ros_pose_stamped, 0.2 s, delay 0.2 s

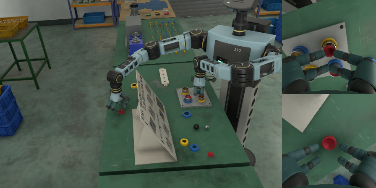R 580 -427 12, 0 0 -100, 100 -2 0, 42, tips 19 -29 113, 19 29 113, -19 28 113, -19 -29 113. L 215 -119 45, 0 0 -100, 88 47 0, 15, tips 19 16 110, 19 -15 108, -19 -5 107, -19 5 107. Base. Camera 1311 483 889, -59 -58 -56, -67 74 -6
right_pose: {position: {x: 0.5798, y: -0.4274, z: 0.0118}, orientation: {x: 0.714, y: 0.700, z: 0.001, w: 0.000}}
right_gripper: {position: 0.0415}
right_thumb: {thumb_x: 0.0186, thumb_y: -0.0288, thumb_z: 0.1129}
right_index: {index_x: 0.0186, index_y: 0.0289, index_z: 0.1131}
right_middle: {middle_x: -0.0186, middle_y: 0.0284, middle_z: 0.1129}
right_ring: {ring_x: -0.0186, ring_y: -0.0286, ring_z: 0.1128}
left_pose: {position: {x: 0.2152, y: -0.1190, z: 0.0449}, orientation: {x: 0.513, y: 0.859, z: 0.002, w: 0.001}}
left_gripper: {position: 0.0147}
left_thumb: {thumb_x: 0.0186, thumb_y: 0.0156, thumb_z: 0.1101}
left_index: {index_x: 0.0186, index_y: -0.0153, index_z: 0.1078}
left_middle: {middle_x: -0.0186, middle_y: -0.0053, middle_z: 0.1073}
left_ring: {ring_x: -0.0186, ring_y: 0.0054, ring_z: 0.1073}
base: {forward: 0.0000, left: 0.0000, turn_left: 0.000}

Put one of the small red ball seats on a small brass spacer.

right_pose: {position: {x: 0.5812, y: -0.4265, z: -0.0040}, orientation: {x: 0.714, y: 0.700, z: 0.001, w: 0.000}}
right_gripper: {position: 0.0353}
right_thumb: {thumb_x: 0.0186, thumb_y: -0.0258, thumb_z: 0.1099}
right_index: {index_x: 0.0186, index_y: 0.0259, index_z: 0.1101}
right_middle: {middle_x: -0.0186, middle_y: 0.0254, middle_z: 0.1099}
right_ring: {ring_x: -0.0186, ring_y: -0.0256, ring_z: 0.1098}
left_pose: {position: {x: 0.2155, y: -0.1182, z: 0.0337}, orientation: {x: 0.512, y: 0.859, z: 0.002, w: 0.000}}
left_gripper: {position: 0.0141}
left_thumb: {thumb_x: 0.0186, thumb_y: 0.0166, thumb_z: 0.1101}
left_index: {index_x: 0.0186, index_y: -0.0163, index_z: 0.1078}
left_middle: {middle_x: -0.0186, middle_y: -0.0064, middle_z: 0.1074}
left_ring: {ring_x: -0.0186, ring_y: 0.0065, ring_z: 0.1074}
base: {forward: 0.0000, left: -0.0001, turn_left: 0.000}
